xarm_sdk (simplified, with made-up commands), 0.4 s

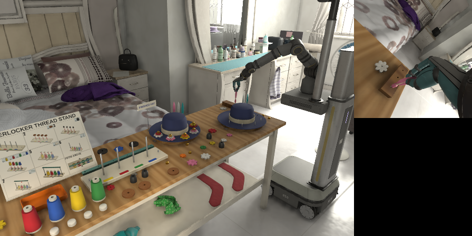R 446 362 151, 0 0 -100, 100 -4 0, 0, tips 13 33 104, 20 43 105, 5 43 105. Base. Camera -788 1922 784, 72 -57 -40, -63 -78 -2
arm.set_servo_cartesian([445.9, 361.7, 150.5, -180.0, 0.0, 87.6])
arm.set_gripper_position(0)
arm.move_thumb(13.0, 32.5, 104.0)
arm.move_index(19.9, 42.9, 105.2)
arm.move_middle(5.5, 42.7, 105.2)
base.move(0.0, 0.0, 0.0)

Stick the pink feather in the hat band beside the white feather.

arm.set_servo_cartesian([393.1, 413.7, 208.3, -182.2, -0.1, 89.0])
arm.move_thumb(14.7, 45.2, 99.0)
arm.move_index(18.1, 36.1, 102.5)
arm.move_middle(4.7, 36.1, 102.0)
base.move(-0.1, -0.1, 0.0)
